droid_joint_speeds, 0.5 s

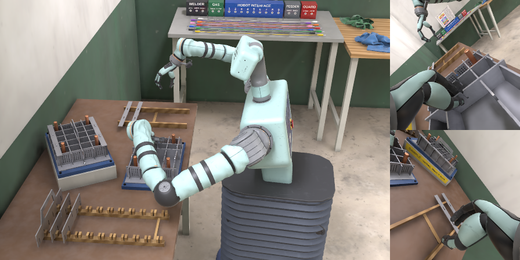R joints 55 86 -21 111 113 -86 42, 520 -312 170, 0 0 -100, 92 40 0, 31, tips 13 17 104, 18 61 105, 3 61 105. L joints 65 46 -39 104 114 -83 7, 485 47 63, -9 -13 -99, -19 98 -11, 0, tips 13 -33 105, 18 -44 106, 4 -46 105. Torso joints 179. Base. Camera 18 1536 1105, 17 -84 -52, -98 -20 0

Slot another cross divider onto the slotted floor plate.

[0.00, 0.00, 0.00, 0.00, 0.00, 0.00, 0.00, 0.61, 0.000, 0.000, 0.000, 0.000, 0.000, 0.000, 0.000, 0.000, 0.000, -0.01, 0.00, 0.00, -0.01, -0.01, 0.00, -0.01, 0.97, -0.002, 0.019, 0.006, 0.002, -0.017, 0.006, 0.000, -0.006, 0.001, 0.000, 0.000, 0.000, 0.000]
